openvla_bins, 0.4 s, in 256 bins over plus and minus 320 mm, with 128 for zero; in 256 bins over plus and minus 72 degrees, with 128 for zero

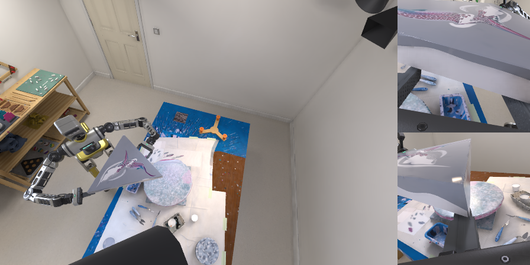R -765 436 1290, 92 -16 37, 36 75 -56, 0. L -484 194 1476, -52 80 -30, -85 -44 30, 110. Base. Camera 2489, 7 -55 -83

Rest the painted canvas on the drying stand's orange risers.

128 128 128 128 128 128 1 128 128 128 128 128 128 255 125 128 123
